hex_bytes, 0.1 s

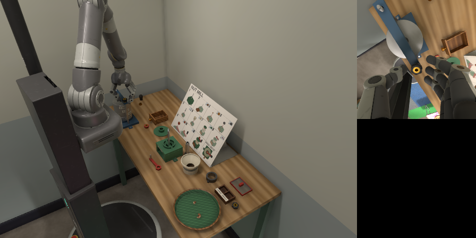R -335 855 1350, 0 100 0, 100 0 -1, 45, tips 0 -35 176, 30 32 178, 0 33 178, -30 33 178. Camera 1863, -1 60 80, 100 1 0

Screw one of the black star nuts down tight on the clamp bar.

8127F68067FB7FF69DC1080081C8018007DF8008007E38018007DF801
